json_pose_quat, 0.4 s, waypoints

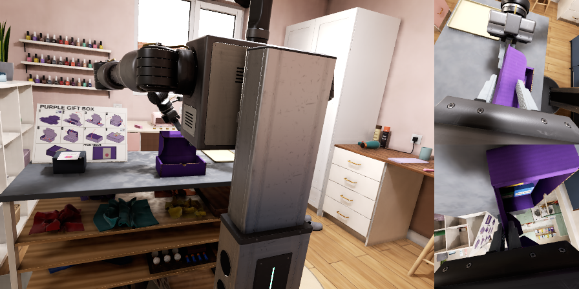R 600 -13 933, -5 86 -50, -100 -6 -1, 9. L 587 48 998, 2 -58 -81, -100 -3 0, 42. Base. Camera -634 380 1238, 89 -39 -23, -38 -92 9
{"right": {"position": [0.600, -0.013, 0.933], "rotation": [0.345, -0.633, 0.592, 0.360], "gripper": 0.009}, "left": {"position": [0.587, 0.048, 0.998], "rotation": [0.213, 0.682, -0.664, 0.220], "gripper": 0.042}, "base": [0.000, 0.000, 0.000]}

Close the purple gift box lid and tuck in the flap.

{"right": {"position": [0.581, -0.076, 0.944], "rotation": [0.343, -0.630, 0.595, 0.364], "gripper": 0.030}, "left": {"position": [0.587, 0.048, 0.994], "rotation": [0.210, 0.684, -0.664, 0.217]}}
